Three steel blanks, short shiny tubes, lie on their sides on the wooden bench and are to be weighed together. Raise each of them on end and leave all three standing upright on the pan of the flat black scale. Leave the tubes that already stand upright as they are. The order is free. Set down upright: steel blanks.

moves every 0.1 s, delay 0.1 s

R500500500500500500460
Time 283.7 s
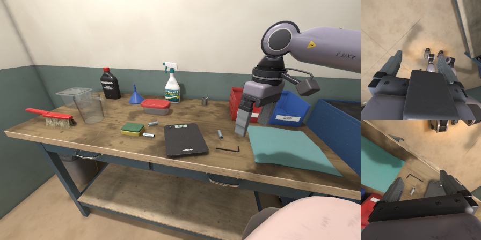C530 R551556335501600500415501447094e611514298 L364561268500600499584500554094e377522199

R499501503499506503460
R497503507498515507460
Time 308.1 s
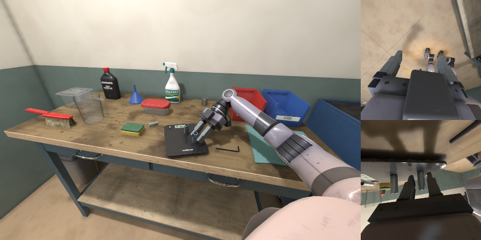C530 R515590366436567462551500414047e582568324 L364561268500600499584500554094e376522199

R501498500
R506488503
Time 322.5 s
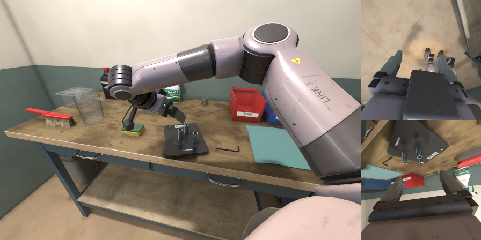C530 R492559362544567559420500560094e538507323 L364561268500600499584500554094e376522199

hold
hold
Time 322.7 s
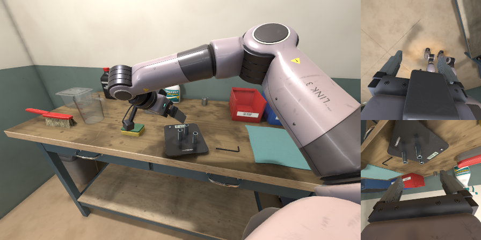C530 R492559362544567559420500560094e538507323 L364561268500600499584500554094e376522199

hold
hold
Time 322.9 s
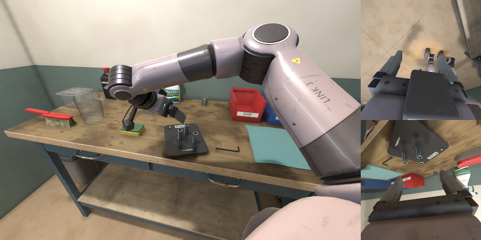C530 R492559362544567559420500560094e538507323 L364561268500600499584500554094e376522199

hold
hold
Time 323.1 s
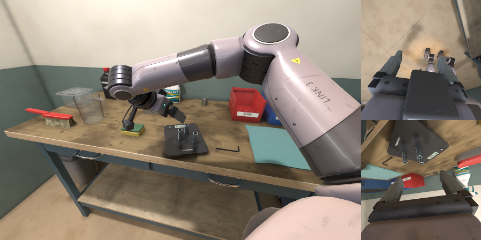C530 R492559362544567559420500560094e538507323 L364561268500600499584500554094e376522199

done
